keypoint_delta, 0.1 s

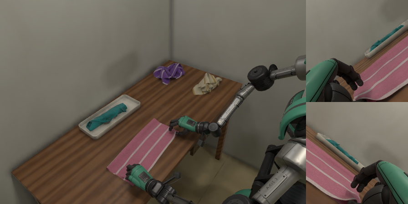R 78 902 886, -54 79 31, -68 -62 39, 22, tips 15 28 124, 24 66 125, 6 65 125, -10 40 66, -22 39 60. L -116 902 624, -45 78 43, 56 62 -55, 22, tips 15 -28 124, 24 -66 125, 6 -66 126, -10 -40 66, -21 -39 60. Base. Camera 1708, -2 62 78, 100 4 0

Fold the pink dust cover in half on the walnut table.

R509499495504504498498498502t500500500i500500500m500500500r500500500l500500500 L508499494t500500500i500499500m500500500r500500500l500499500 B500500500
